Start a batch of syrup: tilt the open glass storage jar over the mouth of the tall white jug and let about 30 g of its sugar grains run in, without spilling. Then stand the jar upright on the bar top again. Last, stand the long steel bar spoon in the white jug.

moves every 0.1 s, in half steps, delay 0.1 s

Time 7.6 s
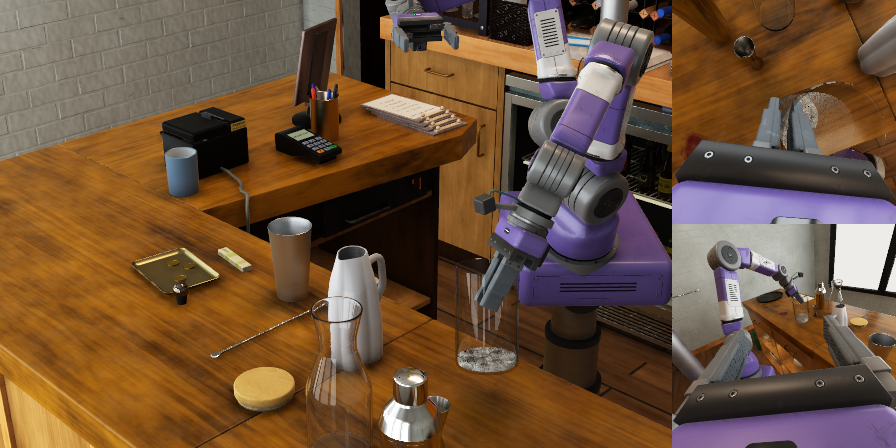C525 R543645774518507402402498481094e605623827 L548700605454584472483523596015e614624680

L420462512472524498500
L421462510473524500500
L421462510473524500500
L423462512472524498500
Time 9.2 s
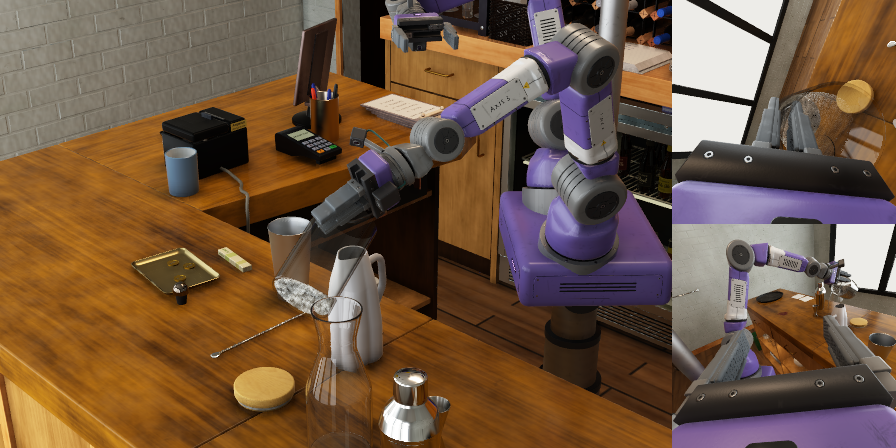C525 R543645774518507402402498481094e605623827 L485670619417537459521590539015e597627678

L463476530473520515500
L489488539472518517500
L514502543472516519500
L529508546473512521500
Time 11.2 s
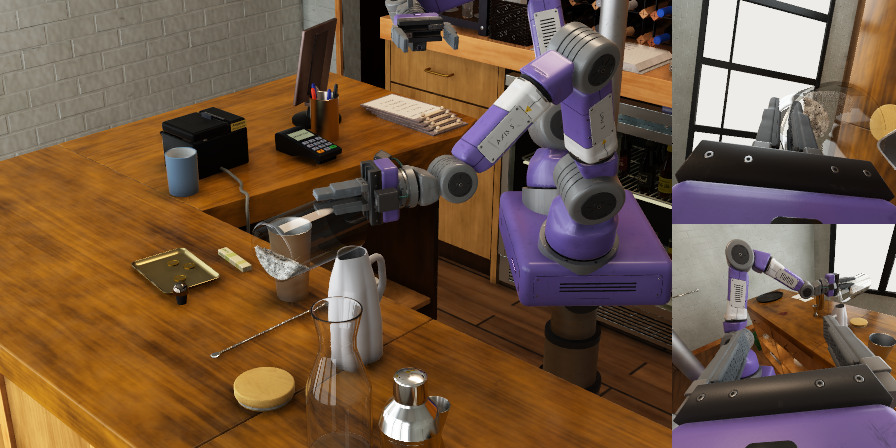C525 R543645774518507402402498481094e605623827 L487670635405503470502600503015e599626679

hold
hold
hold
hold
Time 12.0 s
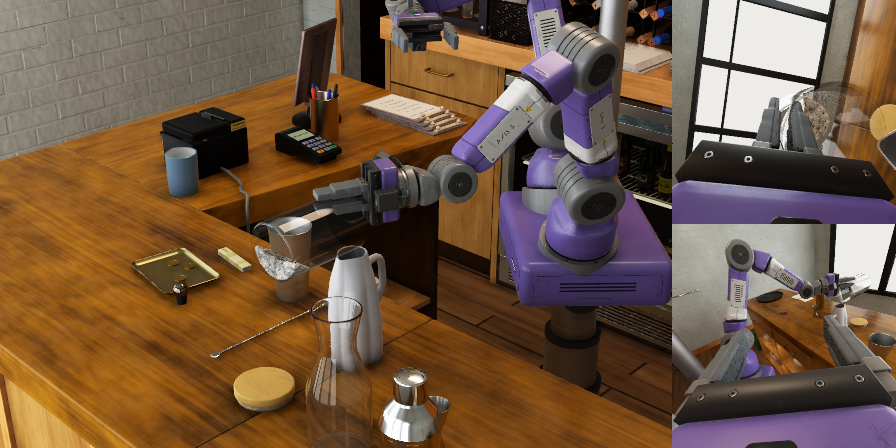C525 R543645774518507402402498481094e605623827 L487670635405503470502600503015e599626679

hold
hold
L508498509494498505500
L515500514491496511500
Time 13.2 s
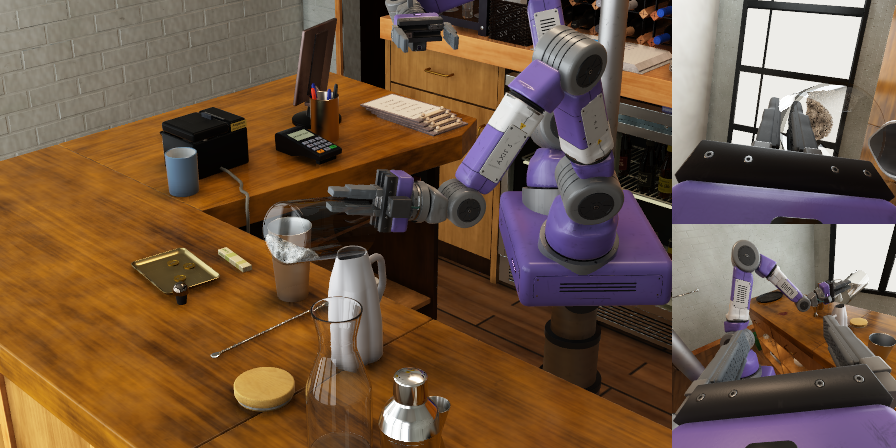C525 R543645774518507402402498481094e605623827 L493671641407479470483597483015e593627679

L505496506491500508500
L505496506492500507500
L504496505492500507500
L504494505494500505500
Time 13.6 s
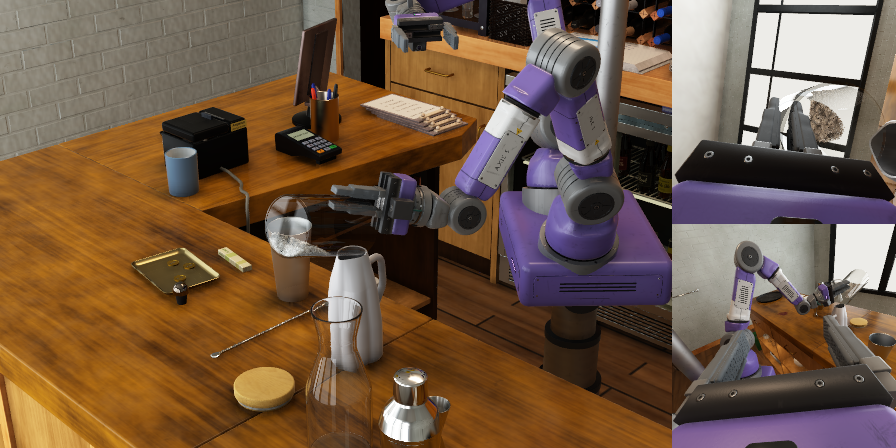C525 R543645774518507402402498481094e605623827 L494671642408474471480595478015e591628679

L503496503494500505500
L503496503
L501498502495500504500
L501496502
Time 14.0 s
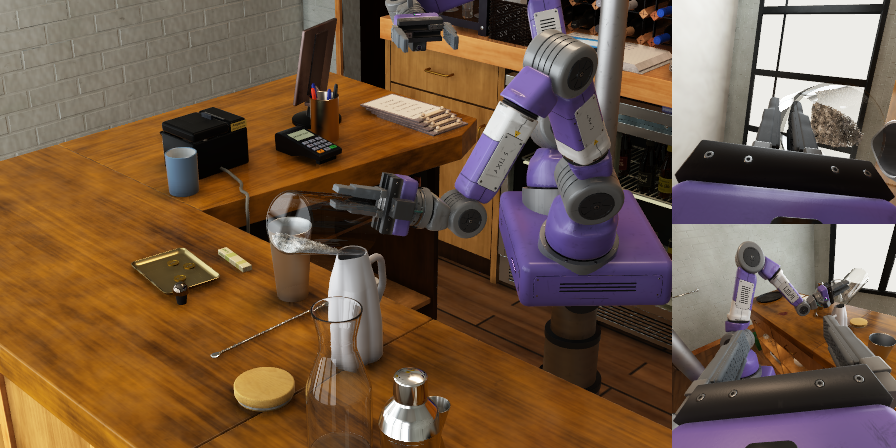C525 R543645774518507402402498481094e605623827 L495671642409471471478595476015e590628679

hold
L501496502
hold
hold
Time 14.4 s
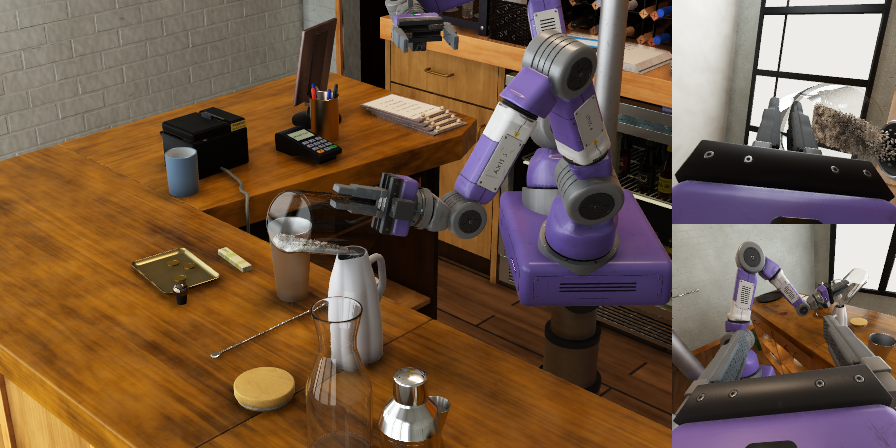C525 R543645774518507402402498481094e605623827 L495671642409471472477594476015e590628679

hold
hold
hold
hold
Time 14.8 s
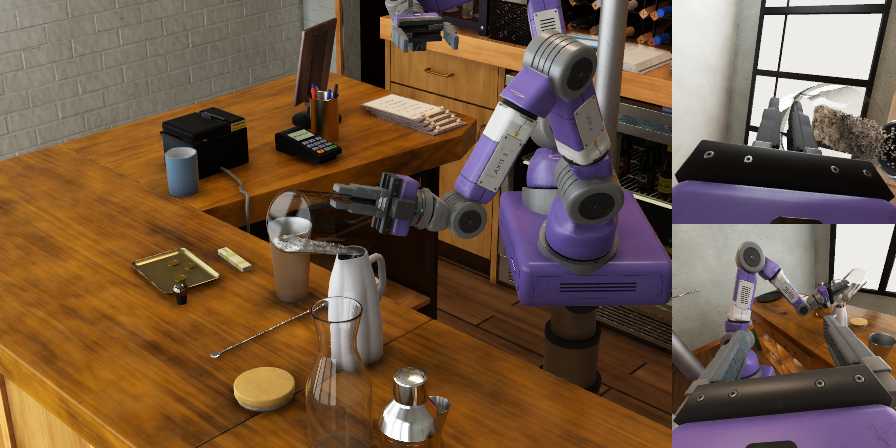C525 R543645774518507402402498481094e605623827 L495671642409471472477594476015e590628679

L501496502
hold
hold
hold
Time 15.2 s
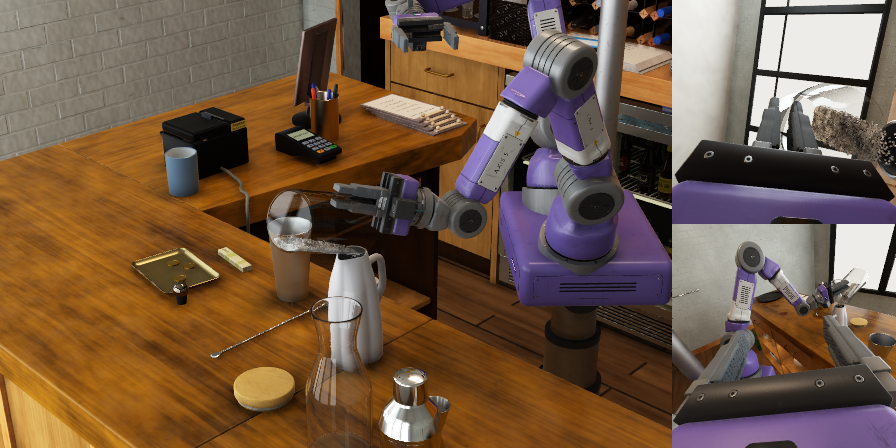C525 R543645774518507402402498481094e605623827 L495670643409471472477594476015e590628679

hold
hold
hold
hold
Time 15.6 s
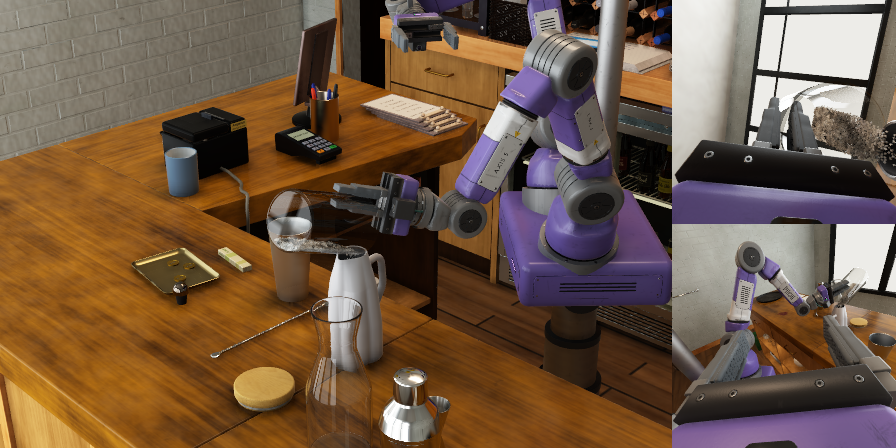C525 R543645774518507402402498481094e605623827 L495670643409471472477594476015e590628679

hold
hold
hold
hold
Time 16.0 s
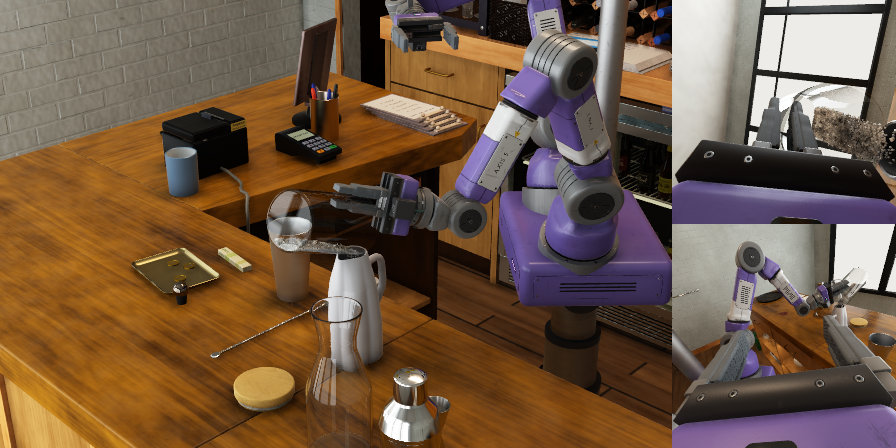C525 R543645774518507402402498481094e605623827 L495670643409471472477594476015e590628679

hold
hold
hold
hold
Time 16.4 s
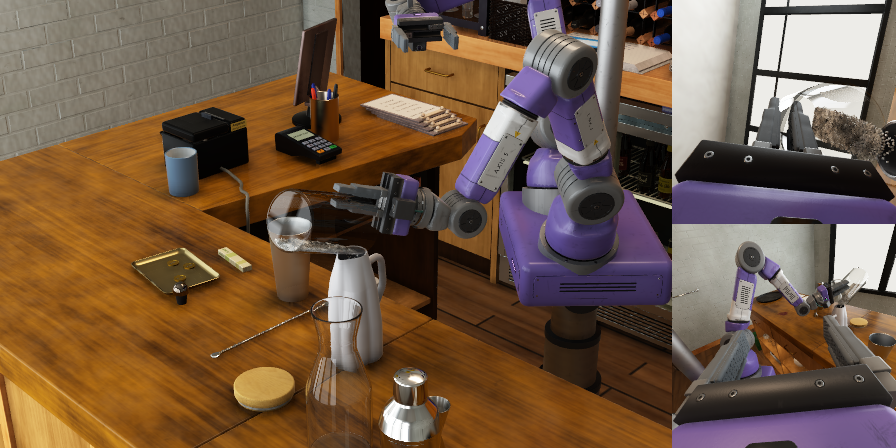C525 R543645774518507402402498481094e605623827 L495670643409471472477594476014e590628679

hold
hold
hold
hold
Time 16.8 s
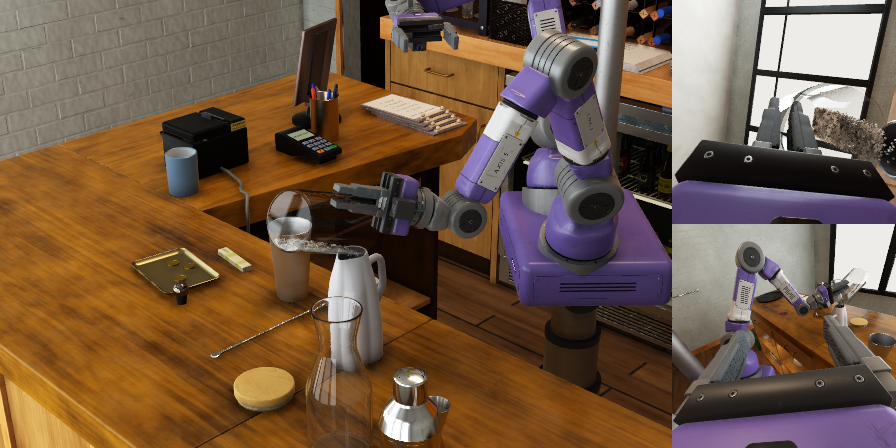C525 R543645774518507402402498481094e605623827 L495670643409471472477594476014e590628679

hold
hold
hold
hold
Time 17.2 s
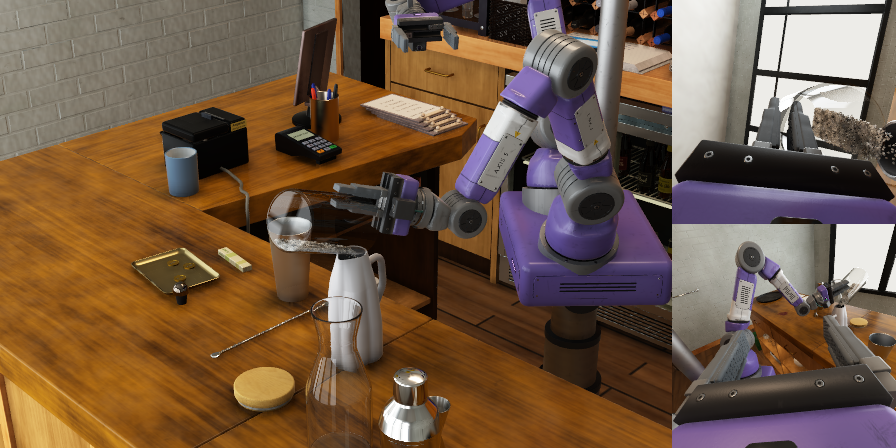C525 R543645774518507402402498481094e605623827 L495670643409471472477594476014e590628679

hold
hold
hold
hold
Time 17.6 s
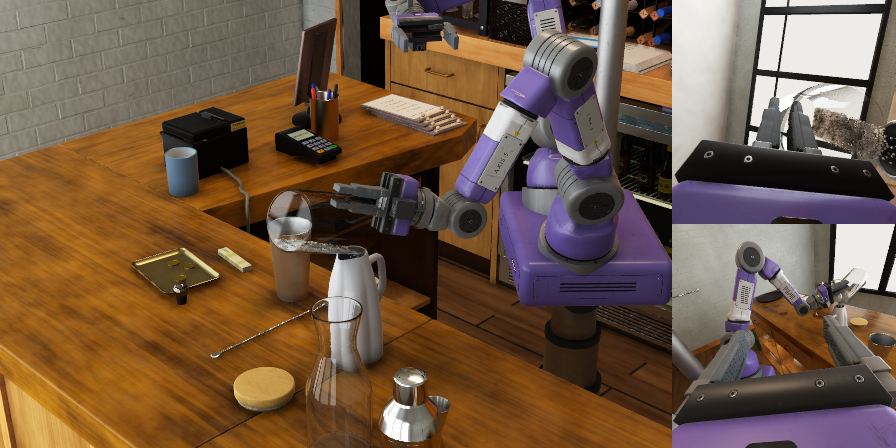C525 R543645774518507402402498481094e605623827 L495670643409471472477594476014e590628679

hold
hold
hold
hold
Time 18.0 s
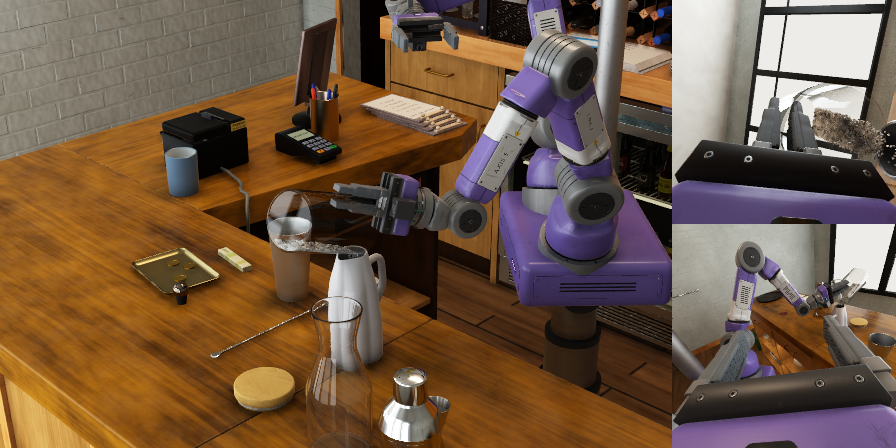C525 R543645774518507402402498481094e605623827 L495670643409471472477594476014e590628679

L499498498500500500500
L489500491509500492500
L481500482520500483500
L480496480523500480500
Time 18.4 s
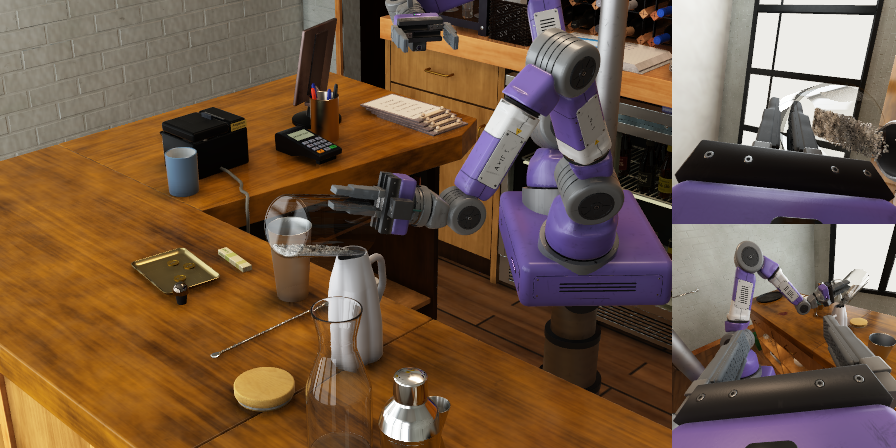C525 R543645774518507402402498481094e605623827 L492671640407480470484598484014e593627679

L484494482518500481500
L491494489509500489500
hold
hold
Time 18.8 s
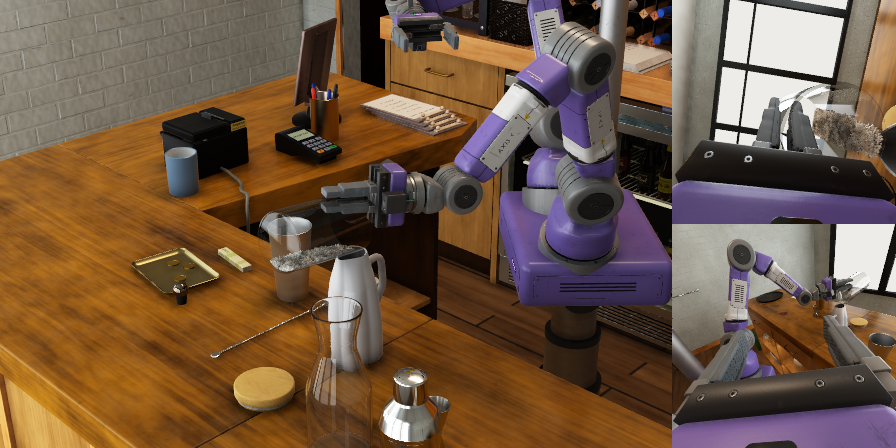C525 R543645774518507402402498481094e605623827 L490671638405492468494600494014e597626679

L501496502498500501500
hold
hold
hold
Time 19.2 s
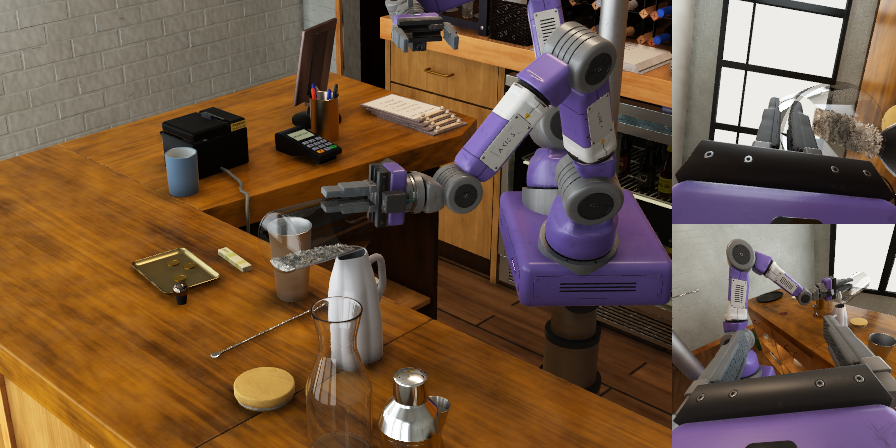C525 R543645774518507402402498481094e605623827 L490670638405493468494600494014e598626679

L500498500
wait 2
L497498497503500497500
L492496491509500492500
L484492482515498487500
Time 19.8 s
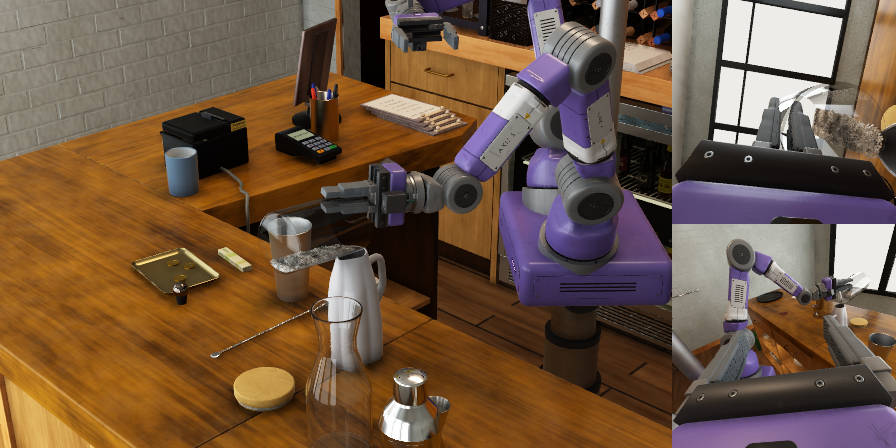C525 R543645774518507402402498481094e605623827 L490671637405496468496600496014e599625679

L479490473521496482500
L473488463524492479500
L468484454524488479500
L469484453524486482500
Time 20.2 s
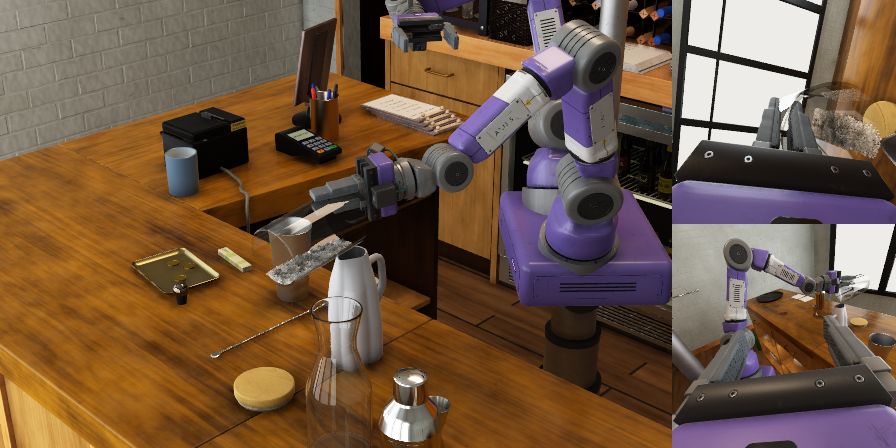C525 R543645774518507402402498481094e605623827 L484669631408516465512598514014e598625680

L481486453524486482500
L507498459524484485500
L537512463525480489500
L556522473526478490500
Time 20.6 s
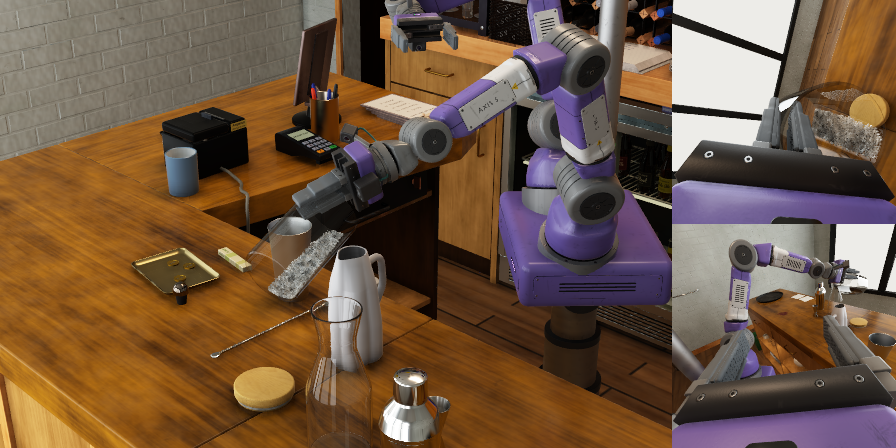C525 R543645774518507402402498481094e605623827 L483668621416536460522591535014e597626679

L564528476525478489500
L564532479525478489500
L567532476528478489500
L567532476528478489500
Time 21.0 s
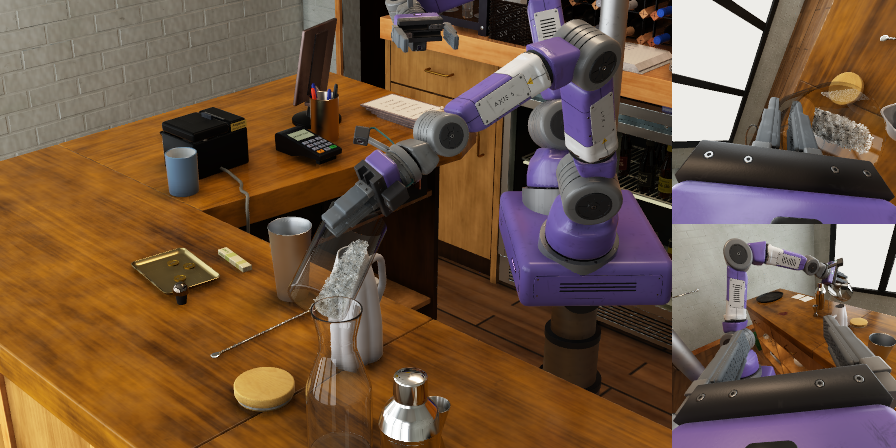C525 R543645774518507402402498481094e605623827 L496675616427552456522580557014e602625680

L568532478526478490500
L565532480526478490500
L568530481528478489500
L568530481528478489500
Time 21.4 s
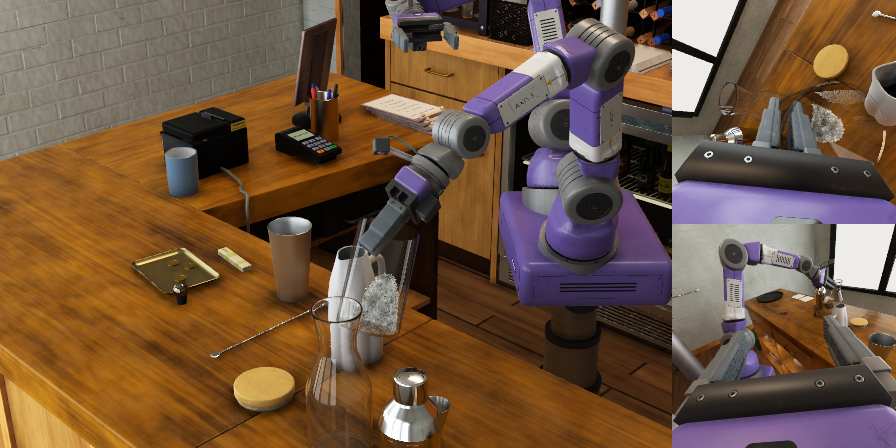C525 R543645774518507402402498481094e605623827 L511683612439567457517564575014e606624679

L569530482527478492500
L570530486527478498500
L574530491528478499500
L574530494530478501500
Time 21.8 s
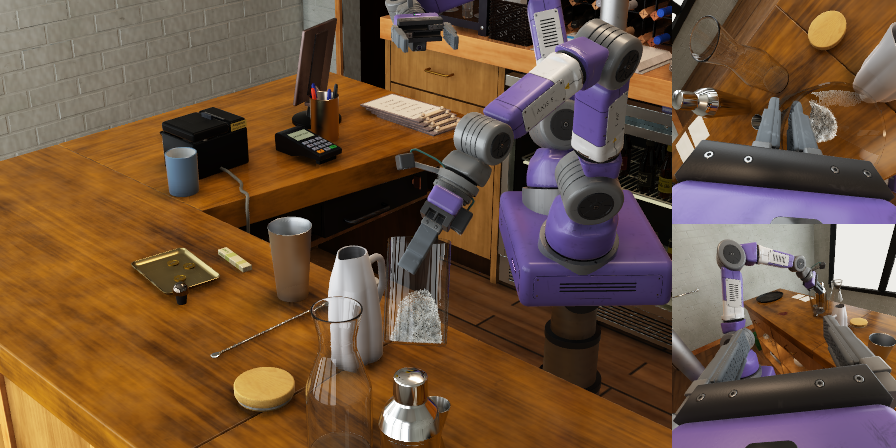C525 R543645774518507402402498481094e605623827 L526690608449578464505545589014e611624678

L573530492530478503500
L573530492530480503500
L574528491530480501500
L574528494530478501500
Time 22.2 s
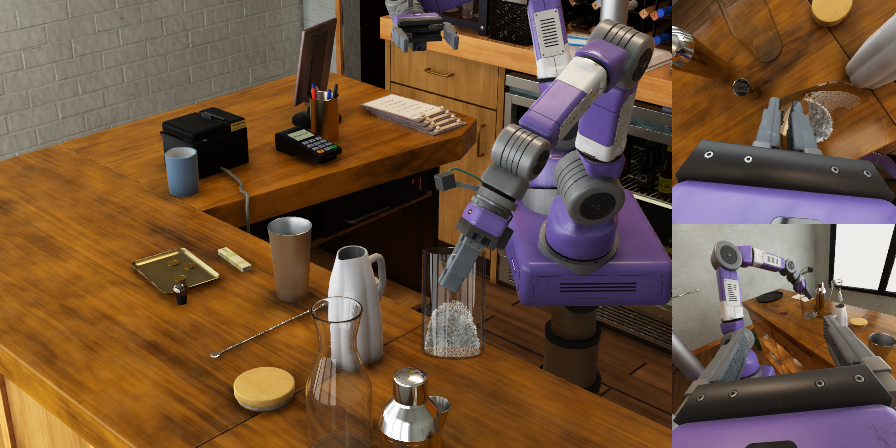C525 R543645774518507402402498481094e605623827 L542696607452584474490524597014e614624678

L571528494530478503500
L564532494528480502500
L552538492524482500500
L525550492516488500500
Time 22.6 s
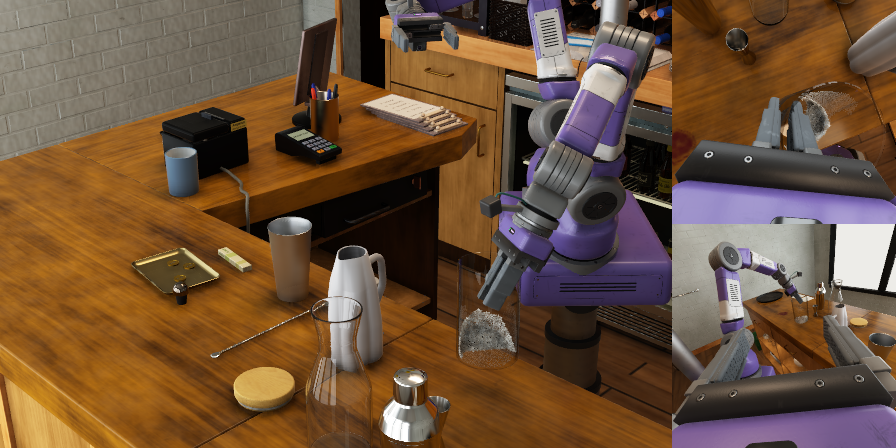C525 R543645774518507402402498481094e605623827 L556704605454588485474503597014e612625677

L498558491510494499500e443516478
L486554493e452516478
L489542496e467514484
L494524502e481508490
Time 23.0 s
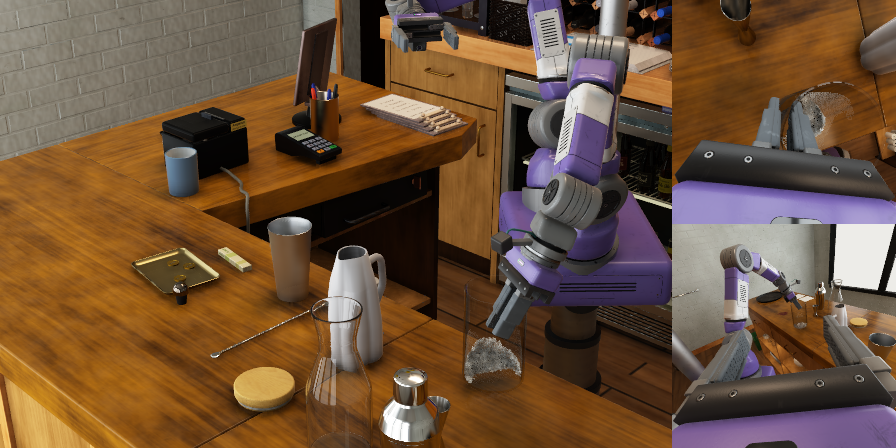C525 R543645774518507402402498481094e605623827 L556715603455588488470497595014e602628673

L498514501502500499525e489506494
hold
hold
hold
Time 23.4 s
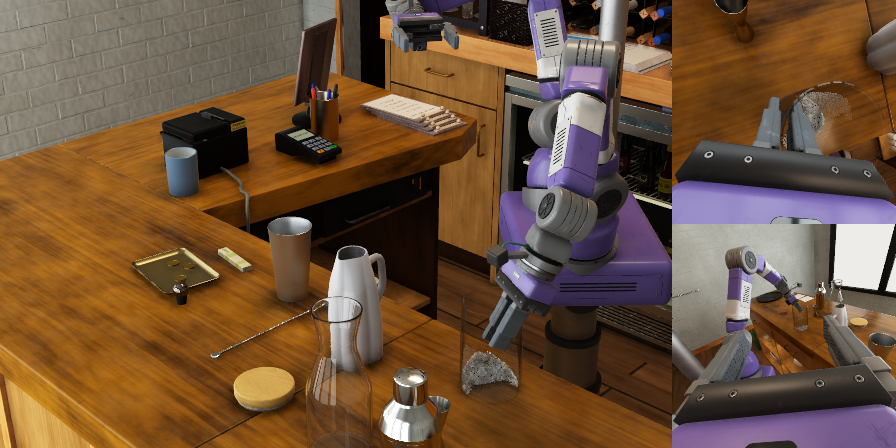C525 R543645774518507402402498481094e605623827 L556718603455589489470497595014e601629672

hold
hold
hold
hold
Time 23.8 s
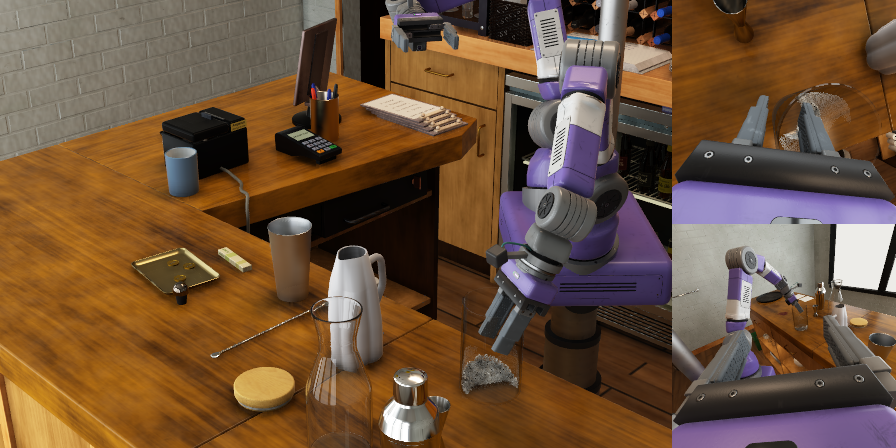C525 R543645774518507402402498481094e605623827 L556718603455589489470497595039e601629672

hold
L500502500
hold
L500502500
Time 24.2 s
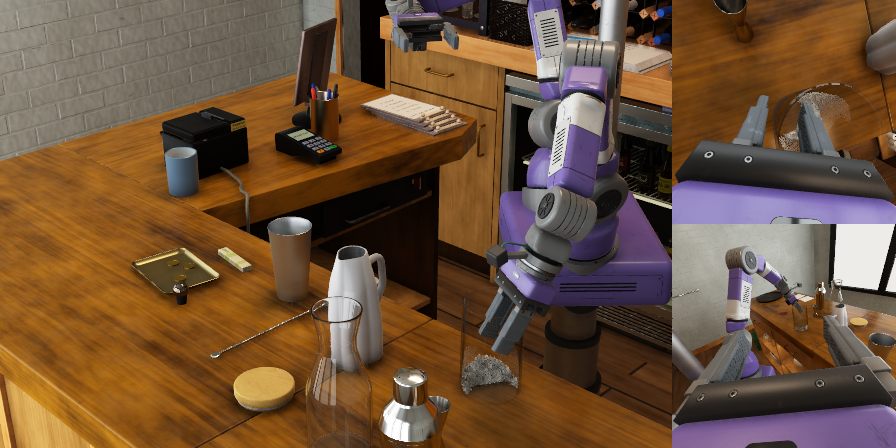C525 R543645774518507402402498481094e605623827 L556718603455589489470497595039e601629672

hold
hold
hold
L507486502
L515470502
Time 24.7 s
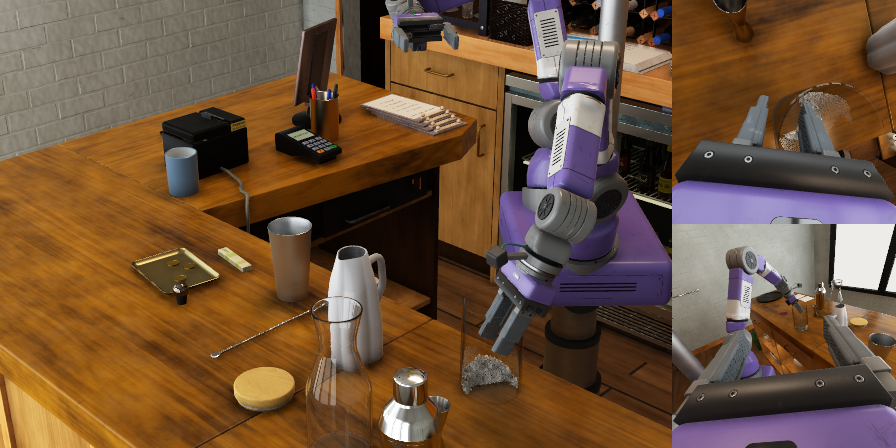C525 R543645774518507402402498481094e605623827 L556718603455589489470497595039e602628672

L525444505
L529426509
L520420514499504498500
L497426518495510497500
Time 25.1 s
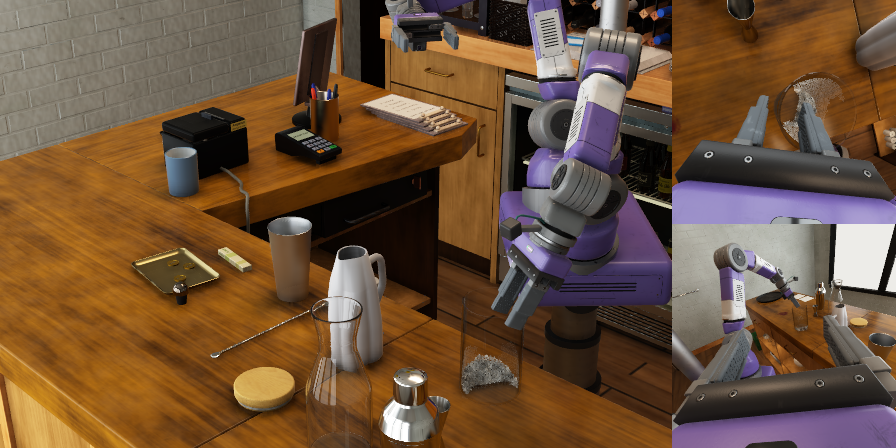C525 R543645774518507402402498481094e605623827 L561703605455589489471497596039e613625677

L460442524490518495500
L428456531488524492497
L408466535485530492500
L401470536485532492500
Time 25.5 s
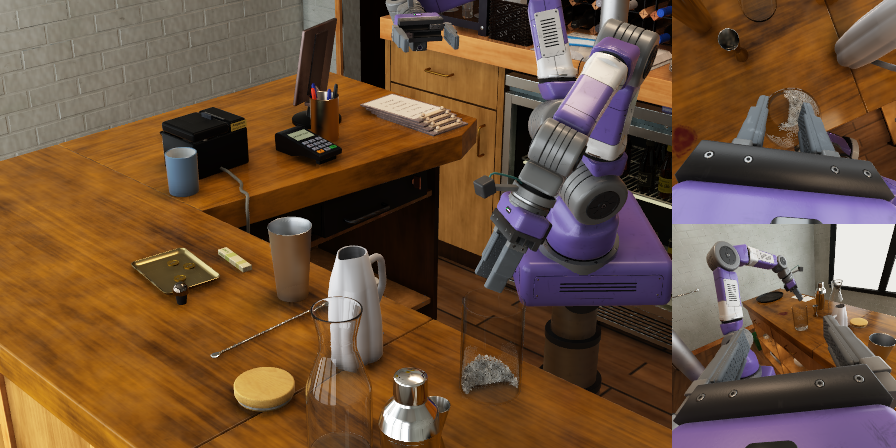C525 R543645774518507402402498481094e605623827 L548693611458590488488508599036e615624679

L398470536485532492500
L397470537485532492500
L397470537483532493500
L398470536482532492500
